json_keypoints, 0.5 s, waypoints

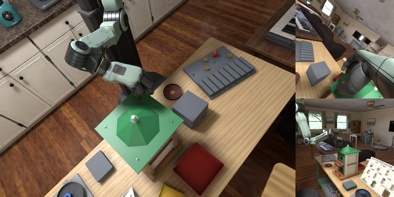R 443 -327 351, 23 9 -97, 90 34 25, 46, tips 21 18 150, 31 83 150, 8 84 150, -13 48 80. Base. Camera 771 -559 915, -43 31 -85, 78 60 -18
{"arm": {"points": [414.5, -338.1, 466.7, 412.7, -338.5, 342.2, 472.6, -315.7, 358.9], "thumb": [21.3, 18.3, 149.8], "index": [30.7, 83.4, 149.9], "middle": [7.7, 84.0, 150.2], "ring": [-13.4, 48.2, 79.6]}, "base": [0.0, 0.0, 0.000]}

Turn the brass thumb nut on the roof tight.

{"arm": {"points": [443.6, -349.7, 465.4, 448.9, -347.0, 342.8, 495.6, -329.2, 356.1], "thumb": [20.3, 33.5, 148.0], "index": [30.6, 83.5, 149.9], "ring": [-13.5, 48.1, 79.2]}, "base": [0.0, 0.0, 0.001]}
